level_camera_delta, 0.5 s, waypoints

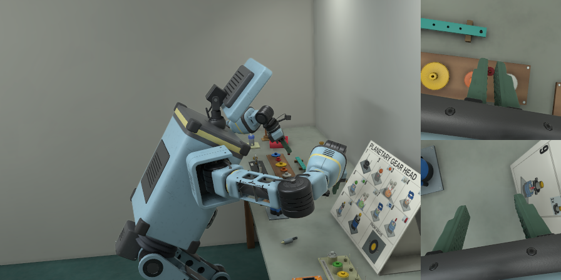R 361 712 1619, -5 87 48, 100 3 4, 59. L 313 723 2152, 51 86 -1, -5 1 -100, 10. Base. Camera 1645, -2 29 96, 100 8 0

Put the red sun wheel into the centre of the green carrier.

R500500500 L448497306499551500490 B500500500
